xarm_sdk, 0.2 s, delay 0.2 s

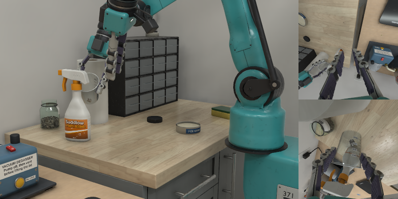R 126 -728 160, 35 -14 -93, -29 92 -25, 71. L 336 -438 258, -22 -36 -91, 91 26 -32, 27. Camera 1080 199 377, -80 -57 -20, -58 81 0
right.set_servo_cartesian([126.3, -728.2, 159.6, -165.0, 16.1, -158.2])
right.set_gripper_position(519)
left.set_servo_cartesian([335.8, -438.1, 258.3, -160.4, 15.6, 111.3])
left.set_gripper_position(194)

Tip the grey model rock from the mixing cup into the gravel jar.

right.set_servo_cartesian([141.4, -835.0, 165.8, -169.1, -3.1, -160.1])
right.set_gripper_position(488)
left.set_servo_cartesian([335.6, -438.4, 258.2, -160.5, 15.6, 111.3])
